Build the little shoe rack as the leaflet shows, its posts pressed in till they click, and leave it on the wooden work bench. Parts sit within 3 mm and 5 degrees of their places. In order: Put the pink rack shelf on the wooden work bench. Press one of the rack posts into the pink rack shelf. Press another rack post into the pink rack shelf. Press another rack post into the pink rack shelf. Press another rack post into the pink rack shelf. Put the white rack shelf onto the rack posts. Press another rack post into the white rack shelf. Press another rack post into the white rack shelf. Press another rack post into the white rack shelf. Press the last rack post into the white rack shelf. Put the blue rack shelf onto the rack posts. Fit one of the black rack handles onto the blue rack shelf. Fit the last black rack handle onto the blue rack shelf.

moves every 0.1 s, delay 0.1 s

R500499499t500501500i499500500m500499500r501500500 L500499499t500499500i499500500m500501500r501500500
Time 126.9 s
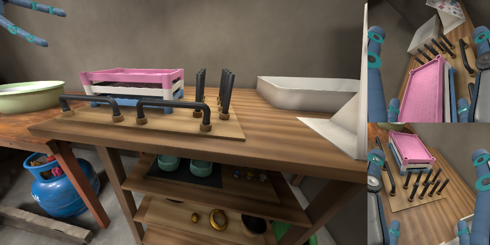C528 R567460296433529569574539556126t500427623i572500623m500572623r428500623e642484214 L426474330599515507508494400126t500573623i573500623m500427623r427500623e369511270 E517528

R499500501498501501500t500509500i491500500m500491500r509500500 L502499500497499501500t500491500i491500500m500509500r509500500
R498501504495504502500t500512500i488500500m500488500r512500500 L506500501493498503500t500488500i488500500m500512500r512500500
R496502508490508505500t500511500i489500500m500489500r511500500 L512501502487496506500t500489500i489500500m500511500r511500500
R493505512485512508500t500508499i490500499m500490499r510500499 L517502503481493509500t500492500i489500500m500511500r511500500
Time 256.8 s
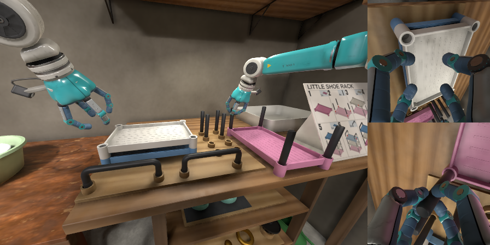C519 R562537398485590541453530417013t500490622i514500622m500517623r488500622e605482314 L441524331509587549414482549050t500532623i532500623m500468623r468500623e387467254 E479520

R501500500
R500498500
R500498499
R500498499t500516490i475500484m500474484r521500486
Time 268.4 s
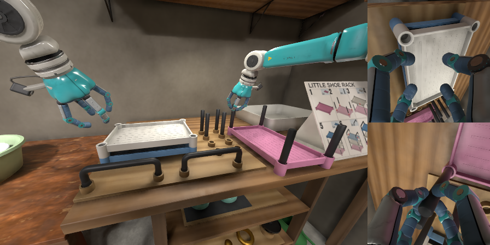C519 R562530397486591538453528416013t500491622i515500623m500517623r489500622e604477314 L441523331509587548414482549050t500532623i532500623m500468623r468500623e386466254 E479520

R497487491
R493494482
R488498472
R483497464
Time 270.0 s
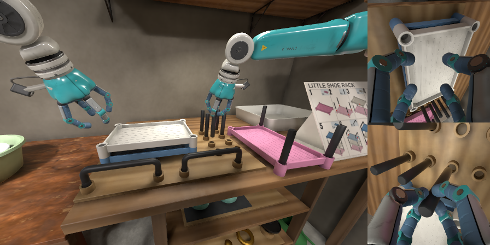C519 R530530364485592537453526416013t500491622i515500623m500517623r489500622e603477315 L441524331509587548414482549050t500532623i532500623m500468623r468500623e386466254 E479520

R500499499m501478488
Rm501478488
Rm501478488
R500498499501500499500m501478488
R500501499500500499500m501478487
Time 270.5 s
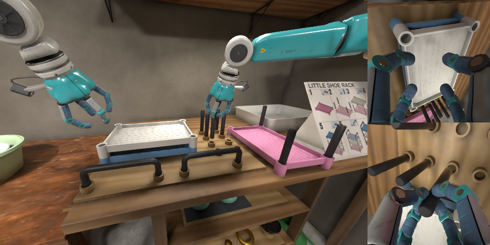C519 R530531364485592537453527416013t500491622i515500623m500517623r489500622e603477315 L441524331509587548414482549050t500532623i532500623m500468623r468500623e386466254 E479520

R500506499498500499500m501478487r515500491
R500509499497500500500m501478487
R500509499m502478487
R500508499500500500500m502478487
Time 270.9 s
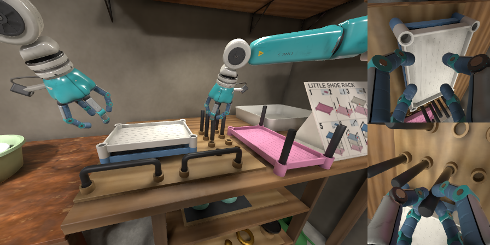C519 R530534364486593535454525415013t500491622i515500623m500517623r488500622e602479315 L441524331509587548414482549050t500532623i532500623m500468623r468500623e387466254 E479520

R500507499m502478487
R500508499m502478487
R501508499i478500486m502478487
R501506499m502478487
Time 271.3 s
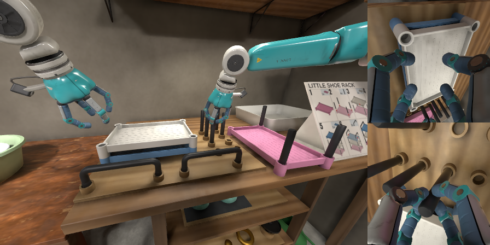C519 R530538364486593535454525415013t500491622i515500623m500517623r488500622e602481315 L441524331509587548414482549050t500532623i532500623m500468623r468500623e387466254 E479520

Rm502478487
Rm502478487
Rm502478487
Rm502478487
Rt500507497i488500494m501488495r508500496
R500499500t500499500i499500500m500499500r501500500
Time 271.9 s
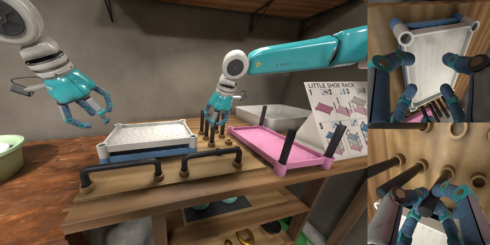C519 R530539364486593535454525415013t500491622i515500623m500517623r488500622e602481315 L441524331509587548414482549050t500532623i532500623m500468623r468500623e386466254 E479520

Rt500498500i501500500m500501500r499500500
Rt500497500i503500500m500502500r498500500
R500494499t500497499i503500499m500503499r497500499
R500484499t500490500i508500500m500508500r491500500
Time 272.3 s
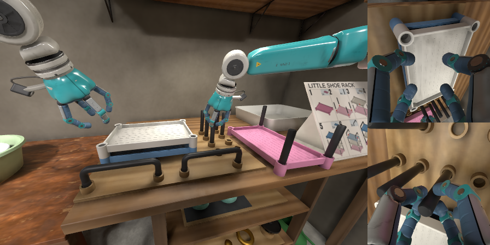C519 R530539364486593535454525415018t500488623i517500623m500519624r486500622e602481315 L441524331509587548414482549050t500532623i532500623m500468623r468500623e386466254 E479520

R501470499t500486501i512500500m500513500r487500501
R501461500t500488501i509500500m500508500
R502459505501500500500m500503500
R505466510502501500500t500497500r496500500
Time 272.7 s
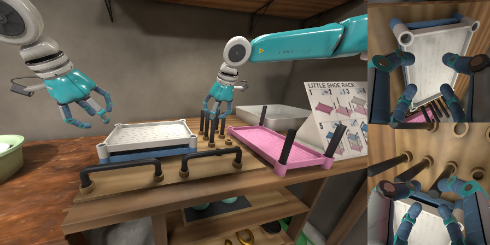C519 R530527365486592535454526415041t500474623i527500623m500529623r475500623e602475316 L441524331509587548414482549050t500532623i532500623m500468623r468500623e386466254 E479520

R508477517504501501500
R511488524508501502500
R514499533510502503500
R516509540511502503500e502506499
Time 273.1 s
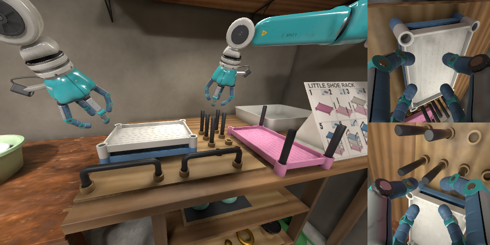C519 R534519374485589543452532418042t500473623i528500623m500528623r472500623e604473315 L441524331509587548414482549050t500532623i532500623m500468623r468500623e387466254 E479520

R517513542510502502500
R516514538509502502500
R513511531507501502500
R509507522505501501500
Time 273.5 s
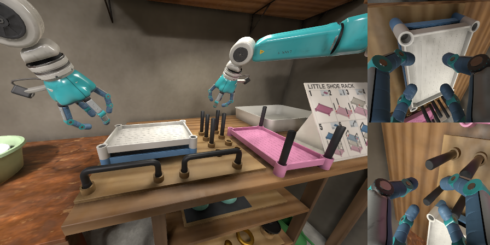C519 R541525391483582555448541425042t500473623i528500623m500528623r472500623e603478315 L441525331509587548414482549050t500532623i532500623m500468623r468500623e387467254 E479520

R505503513
hold
R501499500
hold
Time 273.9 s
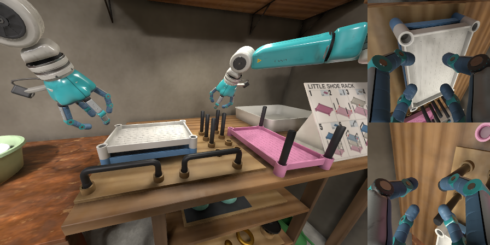C519 R543527397483580558448543426042t500473623i528500623m500528623r472500623e602479315 L441525331509587548414482549050t500532623i532500623m500468623r468500623e387467254 E479520

hold
R500498499
R500500499t500506500i496500500m500494500r504500500
R500507500
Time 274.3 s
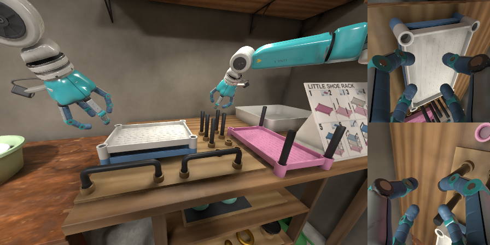C519 R543527397483580558448543426040t500474623i527500623m500527623r473500623e602479315 L441525331509587548414482549050t500532623i532500623m500468623r468500623e387467254 E479520

R500516500t500506500i496500500m500494500r504500500
R499522500t500506499i495500500m500494499r505500500
R499522500t500506500m500494500
R500518499t500505500i495500500m500494500r505500500
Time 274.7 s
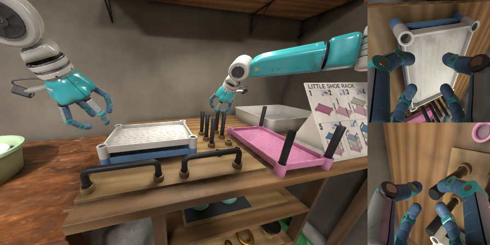C519 R542536397483580558448543426025t500482623i522500623m500520623r478500623e601484316 L441525331509587548414482549050t500532623i532500623m500468623r468500623e387466254 E479520

R500512499t500505500i495500500m500495500r505500500
R500505499t500505500i495500500m500494500r505500500
Rt500505500i495500500m500497500r505500500
Rt500500499i501500500m500500499r505500500
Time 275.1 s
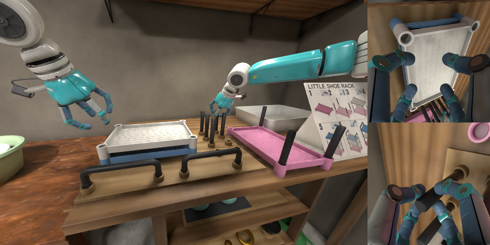C519 R542539397483580558448543426017t500485624i518500624m500516624r483500623e601486316 L441525331509587548414482549050t500532623i532500623m500468623r468500623e387467254 E479520

Rm500500499r505500500
Rr505500500
R500498500r505500500
R500493500r506500500
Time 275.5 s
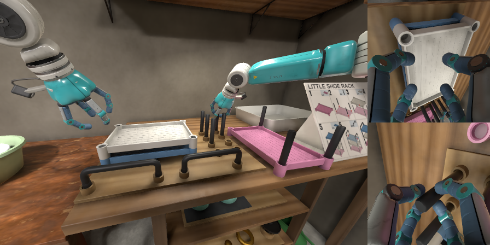C519 R542539397483580558448543426018t500484623i520500623m500516623r487500624e600486316 L441525331509587548414482549050t500532623i532500623m500468623r468500623e387467254 E479520

R500487499t500502499i495500498m500496498r504500498
R500480499497499499500t500506497i489500495m500490495r508500494
R500476500494500498500t500510495i483500492m500485492r513500491
R500473501490500497500m500486493
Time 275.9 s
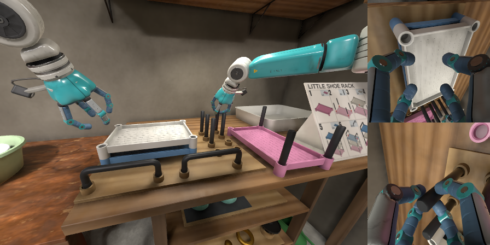C519 R542533397485582554448540424014t500487622i519500623m500514622r491500622e599482316 L441525331509587548414482549050t500532623i532500623m500468623r468500623e387467254 E479520

R499475500488500497500r511500494
R499483499492500498500t500506497i484500493
Ri484500492
R501498499499500500500
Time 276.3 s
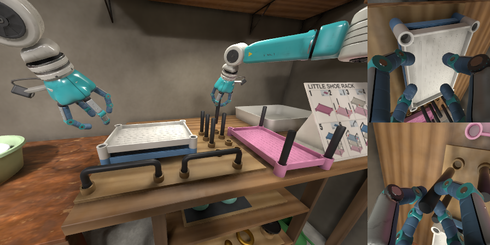C519 R542526397487589545450533420013t500488621i519500623m500514622r491500621e595478319 L441525331509587548414482549050t500532623i532500623m500468623r468500623e387467254 E479520

Rm501487494r510500495
hold
R503498499t500509496i480500490m501483491r514500492
R513498499498499499500t500515492i472500483m501476484r522500485
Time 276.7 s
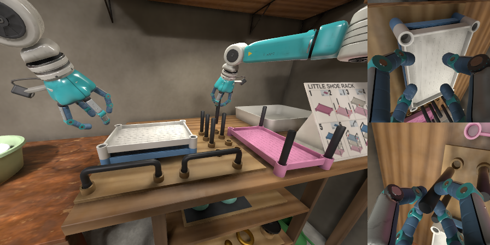C519 R542526397487589544450532420012t500488621i519500623m500514622r491500622e595478319 L441525331509587548414482549050t500532623i532500623m500468623r468500623e387467254 E479520

R524498500496498498500t500515491i471500482m501475483r522500484
R534498501494497498500m502474483
R538499501493497498500i471500481m502474482r521500485
R533499500495498498500m502474483
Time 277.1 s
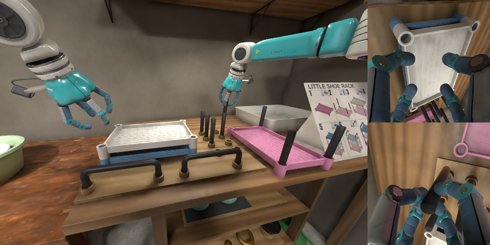C519 R556526398489592536453527416011t500489621i518500623m500513622r493500621e599477317 L441525331509587548414482549050t500532623i532500623m500468623r468500623e387467254 E479520

R522499499m502474482r520500486
R511498499499500499500t501513492m502474482
R503498499t501513492m502474482
Rt501513492i471501481m503474482r520501486
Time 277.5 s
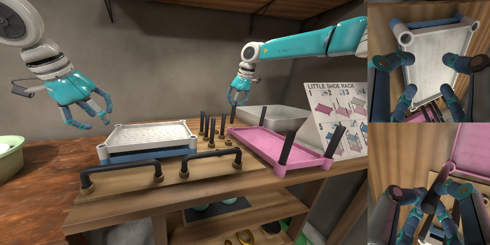C519 R561526398490593534454526415010t500489621i518500623m500513622r493500621e601476316 L441525331509587548414482549050t500532623i532500623m500468623r468500623e387467254 E479520

Rt501513492i471501481m503474482r520501487
Rt501513492i471501481m503474482r520501487
Rt501513492i471501481m503474482r520501487
Rt501513492i471501481m503474482r520501487
R500499499t501513492i471501481m504474482r520501487
Rt501513492i471501481m504474482r519501487
Rt501513492i471501481m504474482r519501487
Rt501513492i471501480m504474481r519501487
Rt501513492i471501480m504474481r519501487
R500500500499500500500t501513492i471501480m504474481r519501487
R500502500497500500500t501513492i471501481m504474481r518501488
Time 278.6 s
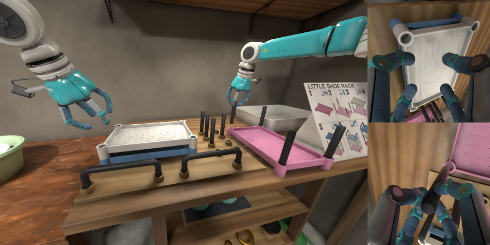C519 R561527398490594534454526415010t500489621i518500622m500513622r493500621e600477316 L441525331509587548414482549050t500532623i532500623m500468623r468500623e387467254 E479520

R500502500496500500500t501513492i471501481m504474481r518501488
R501502501497500500500t501513492i471501480m504474481r518501488
R501502500t501513492i471501480m504473481r518502488
R501503499t501513493i471501481m505473481r518502489
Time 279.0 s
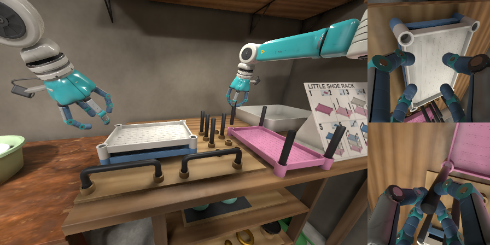C519 R561528398490595529454522414010t500489621i518500622m500513622r493500621e597477318 L441525331509587548414482549050t500532623i532500623m500468623r468500623e387467254 E479520

R501504499t501513493i471501481m505473481r518502489
R501506499t501513492i471501480m505473481r517502489
R500508499t501513492i470502480m505473481r517502489
R500509499t501513492i470502480m505473481r517502489
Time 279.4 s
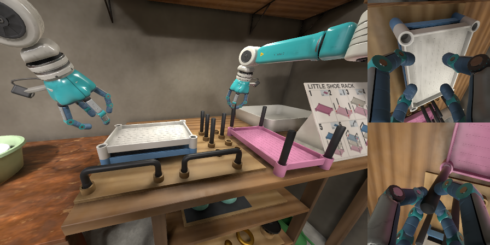C519 R562531398490595529454522414011t500489621i518500622m500513622r492500621e598479317 L441525331509587548414482549050t500532623i532500623m500468623r468500623e387467254 E479520

R500509500t501513492i471502480m505473480r517502489
R501510500t501513492i471502480m505473480r517502489
R501508499t501513492i470502480m505473480r517502490
Rt501512492i470502480m505473480r516502490
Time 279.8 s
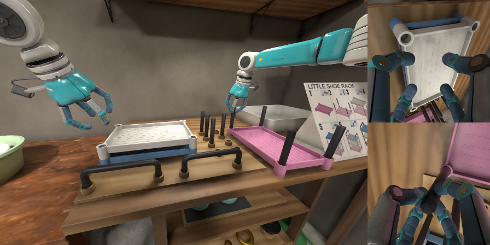C519 R562536398490595529454522414011t500489621i518500622m500513622r492500621e597481317 L441525331509587548414482549050t500532623i532500623m500468623r468500623e387467254 E479520

Rt501512492i470502480m505473480r516502490
R500498499t502512492i470502479m505473480r516502490
Rt502512492i470502479m505473480r516502490
R500500499t502512493i470502480m505473480r516502491
R500504499t502512493i470502479m506473480r515502491
R500506499t502512493i470502479m506473480r515502491
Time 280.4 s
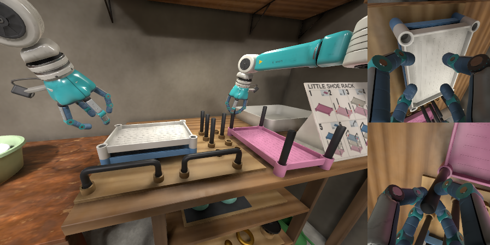C519 R562537398490595530454522414011t500489621i518500622m500513622r492500621e597481317 L441525331509587548414482549050t500532623i532500623m500468623r468500623e387467254 E479520

R501510499t502512493i470502479m506474481r515502491
R501511499t502512493i470502479m506474481r515502491
Rt502512493i470502480m506474482r515502491
Rt502512493i470502480m506474482r515502492
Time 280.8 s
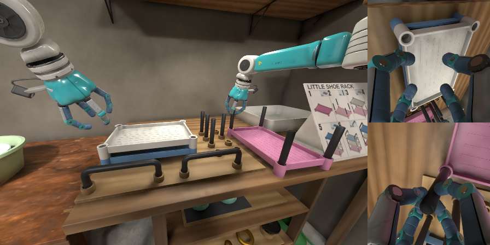C519 R561537399490595530454523414010t500489621i518500622m500513621r492500621e597482318 L441524331509587549414482549050t500532623i532500623m500468623r468500623e387467254 E479520

Rt500515491i473500484m500475484r523500483
hold
R502508500
R502503500
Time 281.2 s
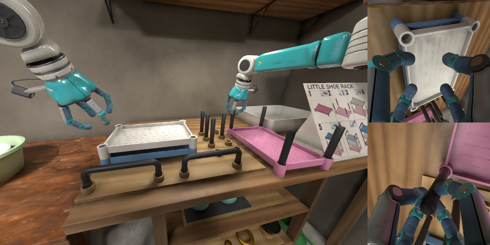C519 R561537399490595530454522414010t500489621i519500622m500513621r493500621e597482318 L441525331509587549414482549050t500532623i532500623m500468623r468500623e387467254 E479520

R501500499
R501498499
R501497499
hold
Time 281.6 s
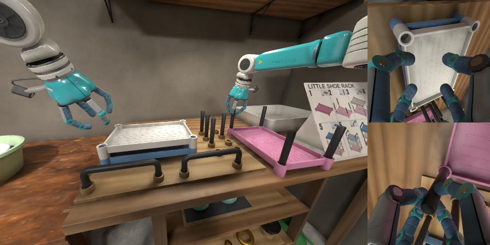C519 R562537398490595529454522414010t500490621i519500622m500513622r493500621e597481317 L441525331509587548414482549050t500532623i532500623m500468623r468500623e387467254 E479520

hold
R500498500t500514491i472500483m500474482r521500484
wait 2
R500498499
R500497499
R500496499
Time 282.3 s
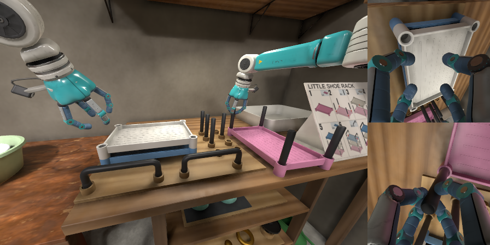C519 R562536398490595529454522414010t500490621i519500622m500513622r493500621e597481318 L441524331509587548414482549050t500532623i532500623m500468623r468500623e387466254 E479520

R500495499
hold
hold
hold
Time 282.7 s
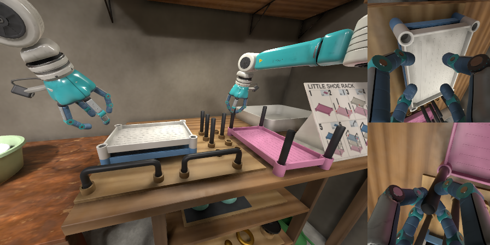C519 R562535398490595529454522414010t500490621i519500622m500513622r493500621e597481317 L441525331509587548414482549050t500532623i532500623m500468623r468500623e387467254 E479520

R501494500
R501488500
R500478499i471501482m501474482r521501485
R500469498
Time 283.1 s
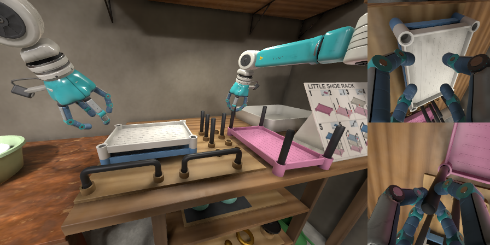C519 R562531398490595529454522414010t500490621i519500622m500513622r493500621e597479318 L441525331509587548414482549050t500532623i532500623m500468623r468500623e387466254 E479520

R500462499
R500462499
R500470499
R501482499i472501483m501474482r520501486
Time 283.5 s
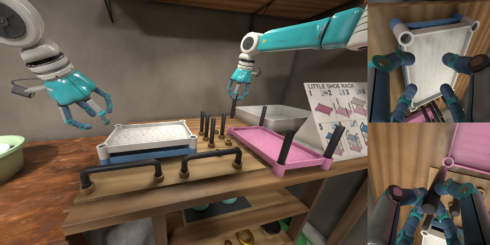C519 R561517398490595530454522414010t500490621i519500622m500513622r493500621e597472318 L441525331509587548414482549050t500532623i532500623m500468623r468500623e387467254 E479520

R501500499t500513492i472501483m501474482r520501486
R501515499i471501483m501474482r520501486
R500527499i471501482m501474482r520501486
R500530500i471501482m501474482r520501486
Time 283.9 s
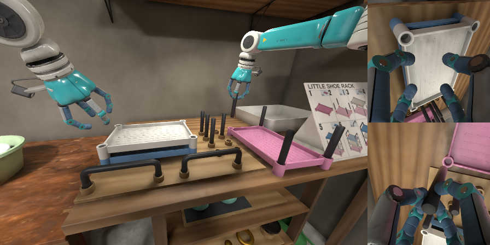C519 R562522398490595530454522414010t500490621i519500622m500513622r493500621e598474318 L441525331509587548414482549050t500532623i532500623m500468623r468500623e387467254 E479520

R500520499i471501481m501474481r520501486
Ri471501481m502474481r520501486
Ri471501481m502474481r520501486
Ri471501481m502474481r520501486
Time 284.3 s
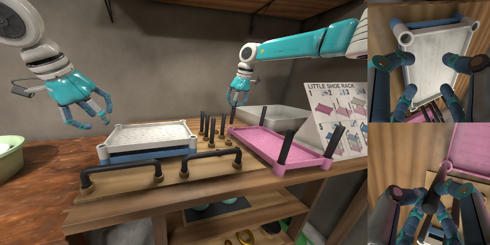C519 R562527398490595530454522414010t500490621i519500622m500513622r493500621e598477318 L441525331509587548414482549050t500532623i532500623m500468623r468500623e387467254 E479520

R501499500499500500500i471501482m502474481r520501486
R501503502497500499500i471501482m502474481r520501486
R501506503495499498500i471501482m502474481r520501487
R500507502496499498500i471501482m502474481r519501487
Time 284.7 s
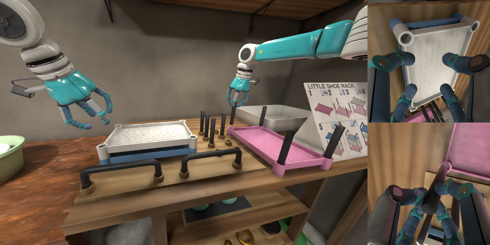C519 R562529399491596525455519413010t500490621i519500622m500513622r493500621e594477319 L441525331509587548414482549050t500532623i532500623m500468623r468500623e387467254 E479520

R500508500i471501481m502474481r519501486
R501508498i471501481m502474481r520501486
R501508498i471501481m502474481r520502486
R501508499i471502481m502474481r519502487
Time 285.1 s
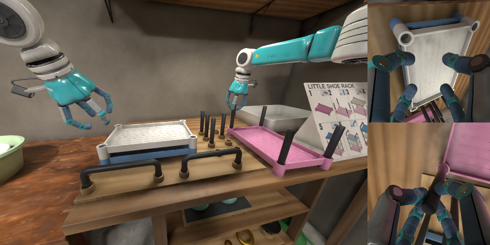C519 R562533399492597524456518412010t500490621i519500622m500513622r493500621e592479319 L441525331509587548414482549050t500532623i532500623m500468623r468500623e386467254 E479520

R500508500i471502481m502474481r519502487
Rt501513492i471502481m502474481r519502487
Rt501513492i471502481m502474481r519502487
Rt501513492i471502481m502474481r519502487
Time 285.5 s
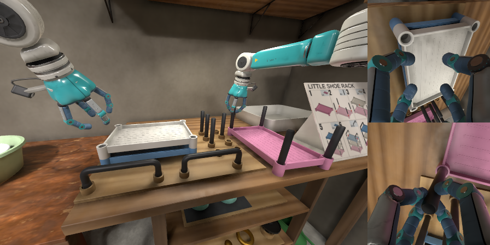C519 R562536399492597524455518412010t500490621i519500622m500513622r493500621e592480319 L441525331509587548414482549050t500532623i532500623m500468623r468500623e387467254 E479520

R500499499t501513492i471502481m502474481r519502487
Rt501513492i471502481m502474481r519502487
Rt501513492i470502481m502474481r519502487
Rt500507496i484501492m501485492r510501494
Rt500501500i499500500m500499500r501500500
Rt500498500i501500500m500501500r499500500
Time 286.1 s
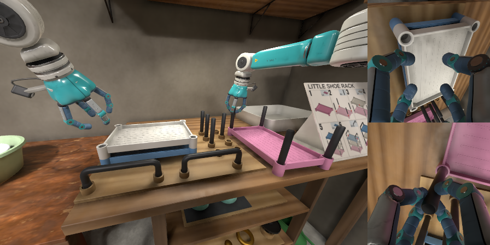C519 R562536399492597524455518412010t500489621i519500623m500513622r493500621e592480319 L441525331509587548414482549050t500532623i532500623m500468623r468500623e387467254 E479520

Rt500497500i502500500m500503500r498500500
Rt500496499i503500499m500503499r497500499
Rt500492501i507500500m500508500r487500501
Rt500491501i508500500m500508500r486500501
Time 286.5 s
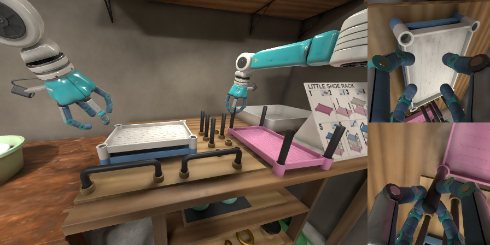C519 R562536399492597524455518412017t500485621i522500623m500516622r490500621e592480319 L441525331509587548414482549050t500532623i532500623m500468623r468500623e387467254 E479520

Rt500492502i504500500m500507501r488500502
Ri499500500r493500501
Rt500497501i497500500r496500501
hold
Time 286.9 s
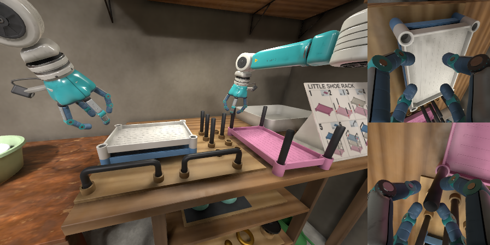C519 R562536399492597524455518412033t500477623i527500623m500524623r477500623e592480319 L441525331509587548414482549050t500532623i532500623m500468623r468500623e387467254 E479520

hold
hold
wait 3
R501491499
R501484499
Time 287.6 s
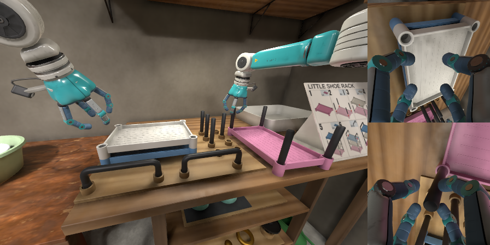C519 R562535399492597524455518412035t500476623i525500623m500524623r476500623e592480319 L441525331509587548414482549050t500532623i532500623m500468623r468500623e387467254 E479520

R500476499
R500473499
R501474499
R501478499
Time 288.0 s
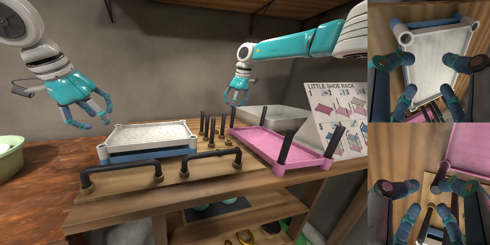C519 R562525399492597524455518412035t500476623i525500623m500524623r476500623e593475319 L441525331509587548414482549050t500532623i532500623m500468623r468500623e387467254 E479520

R500487499
hold
hold
hold
R496500494501502500500t500497500i503500500m500504500r497500500
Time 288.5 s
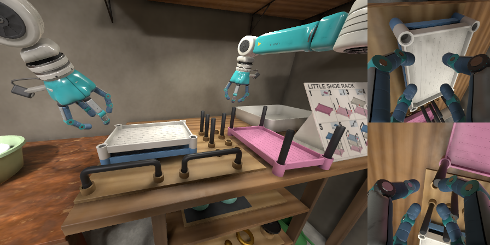C519 R562522399492597524455518412035t500476623i525500623m500524623r476500623e592474319 L441525331509587548414482549050t500532623i532500623m500468623r468500623e387467254 E479520

R491501489504504500500
R488502487508508500500r497500500
R487503485512512501500
R486503483514515501500
